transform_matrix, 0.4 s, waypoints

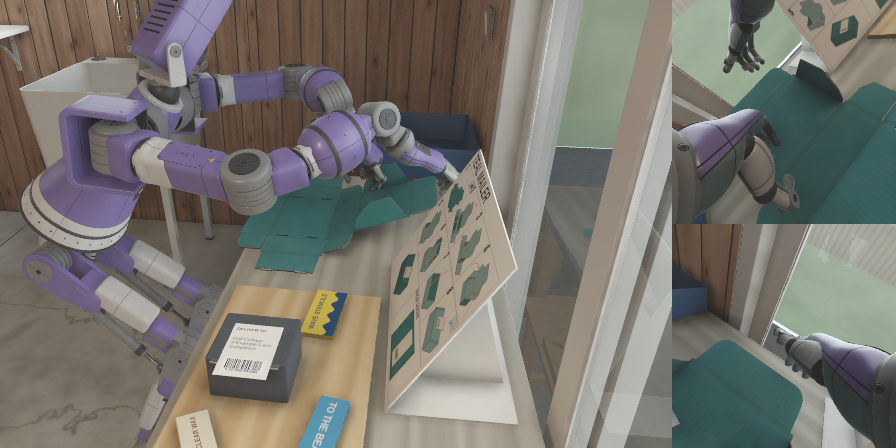R 723 -60 111, 5 18 -98, 99 14 7, 0, tips 65 96 80, 23 81 105, 4 84 111, -13 79 106. L 570 44 66, -13 4 -99, -93 34 14, 30, tips 16 -16 107, 16 -78 107, 6 -44 74, -10 -40 66. Base. Camera 650 -1244 646, -9 88 -47, 99 11 1
right matrix: -0.152 0.987 0.045 0.723 0.973 0.142 0.182 -0.060 0.174 0.072 -0.982 0.111; gripper: 0.000; thumb: 0.065 0.096 0.080; index: 0.023 0.081 0.105; middle: 0.004 0.084 0.111; ring: -0.013 0.079 0.106
left matrix: -0.344 -0.930 -0.129 0.570 -0.939 0.341 0.043 0.044 0.004 0.136 -0.991 0.066; gripper: 0.030; thumb: 0.016 -0.016 0.107; index: 0.016 -0.078 0.107; middle: 0.006 -0.044 0.074; ring: -0.010 -0.040 0.066
base: 0.000 0.000 0.000

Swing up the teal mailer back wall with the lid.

right matrix: -0.151 0.987 0.044 0.734 0.973 0.141 0.182 -0.059 0.173 0.071 -0.982 0.065; index: 0.023 0.080 0.105
left matrix: -0.336 -0.932 -0.136 0.575 -0.942 0.332 0.047 0.045 0.001 0.144 -0.990 0.053; thumb: 0.015 -0.016 0.107; index: 0.016 -0.077 0.107
